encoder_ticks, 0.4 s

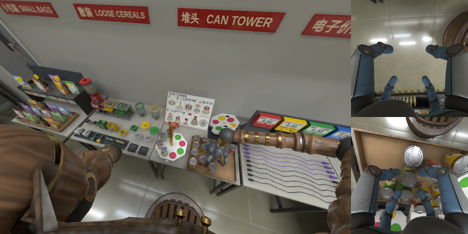R joints 48 79 -124 120 62 -68 29, 497 -176 106, 0 0 -100, 61 79 -1, 71, tips 0 -45 179, 45 0 179, 0 45 178, -46 0 179. L joints 33 37 88 93 -37 -94 7, 79 782 27, 0 0 -100, 64 -77 0, 120, tips 0 70 179, 69 0 179, 0 -69 179, -69 0 179. Torso joints 453. Base. Camera 110 19 934, 63 15 -76, 23 -97 0
2589,2952,641,3408,2758,1279,2373,71,0,-45,179,45,0,179,0,45,178,-46,0,179,2423,2468,3048,3112,1626,976,2123,120,0,70,179,69,0,179,0,-69,179,-69,0,179,453,0,0,2048

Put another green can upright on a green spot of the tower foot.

2586,2930,624,3383,2738,1290,2366,49,0,-35,178,34,0,178,0,36,178,-36,0,178,2423,2468,3048,3112,1626,976,2123,121,0,70,179,70,0,179,0,-70,179,-70,0,179,453,0,0,2048
